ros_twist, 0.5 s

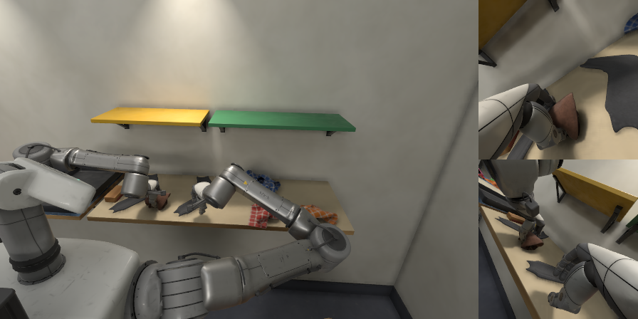R 523 -174 63, 30 16 -94, 82 46 34, 31, tips 15 27 134, 24 74 135, 6 75 135, -11 75 131. L 593 24 22, 24 4 -97, -96 -15 -24, 14, tips 16 -36 133, 25 -67 135, 6 -66 135, -12 -62 132. Base. Camera -238 -360 622, 91 4 -42, 5 -100 2

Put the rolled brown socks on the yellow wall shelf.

right_twist: {linear: {x: 0.000, y: 0.000, z: 0.000}, angular: {x: 0.00, y: 0.00, z: 0.00}}
right_gripper: {position: 0.031}
right_thumb: {thumb_x: 0.000, thumb_y: 0.000, thumb_z: 0.000}
right_index: {index_x: 0.000, index_y: 0.000, index_z: 0.000}
right_middle: {middle_x: 0.000, middle_y: 0.000, middle_z: 0.000}
right_ring: {ring_x: 0.000, ring_y: 0.000, ring_z: 0.000}
left_twist: {linear: {x: 0.003, y: 0.000, z: 0.001}, angular: {x: 0.00, y: -0.05, z: 0.00}}
left_gripper: {position: 0.002}
left_thumb: {thumb_x: -0.001, thumb_y: 0.014, thumb_z: 0.005}
left_index: {index_x: 0.001, index_y: -0.006, index_z: 0.003}
left_middle: {middle_x: 0.001, middle_y: -0.004, middle_z: 0.003}
left_ring: {ring_x: 0.000, ring_y: 0.002, ring_z: 0.000}
cmd_vel: {linear: {x: 0.000, y: 0.000}, angular: {z: 0.000}}
